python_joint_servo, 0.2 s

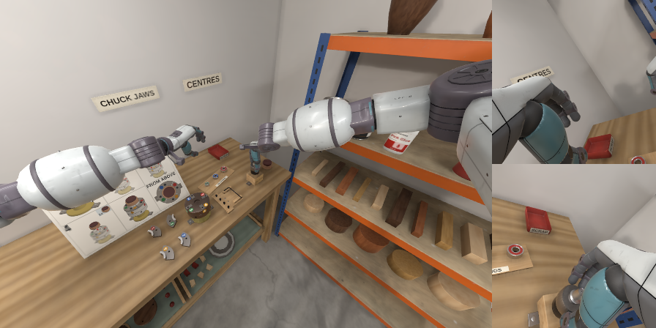R joints 115 27 -122 96 56 -48 81, 779 -29 111, -1 1 -100, 99 13 -1, 51, tips 21 22 153, 34 94 154, 9 94 154. L joints 71 64 -67 115 16 -36 64, 764 237 226, 55 -16 -82, -79 24 -57, 46, tips 22 -24 153, 34 -91 154, 9 -91 154. Torso joints 537. Base. Head 2 40. Camera 153 2 643, 76 2 -65, 3 -100 0
right.servo_j([2.009, 0.478, -2.136, 1.679, 0.981, -0.831, 1.421])
right.gripper.move(0.051)
right.move_thumb(0.021, 0.022, 0.153)
right.move_index(0.034, 0.094, 0.154)
right.move_middle(0.009, 0.094, 0.154)
left.servo_j([1.240, 1.119, -1.162, 2.012, 0.286, -0.625, 1.108])
left.gripper.move(0.046)
left.move_thumb(0.022, -0.024, 0.153)
left.move_index(0.034, -0.091, 0.154)
left.move_middle(0.009, -0.091, 0.154)
torso.move(0.537)
base.move(0.000, 0.000, 0.000)
head.move(0.027, 0.705)

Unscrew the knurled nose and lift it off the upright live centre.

right.servo_j([1.985, 0.388, -2.098, 1.645, 1.002, -1.166, 1.823])
right.move_thumb(0.022, 0.023, 0.153)
left.servo_j([1.241, 1.119, -1.162, 2.011, 0.288, -0.623, 1.108])
left.move_thumb(0.021, -0.024, 0.153)
left.move_middle(0.010, -0.091, 0.154)
